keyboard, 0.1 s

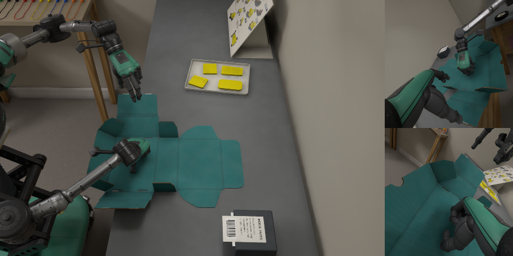R -203 973 741, 0 100 5, 5 -5 100, 8, tips 15 17 107, 20 35 72, 6 44 74, -10 40 66, -21 39 59. L -225 807 918, 11 98 -13, -59 17 79, 93, tips 15 8 124, 24 -100 125, 6 -100 125, -10 -40 66, -21 -39 60. Base. Camera 973, -1 73 68, 100 1 0

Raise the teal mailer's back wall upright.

L> d8 f2 s4 i1 e3 x21 thumb 0 -5 0 index 0 3 0 middle 0 5 0
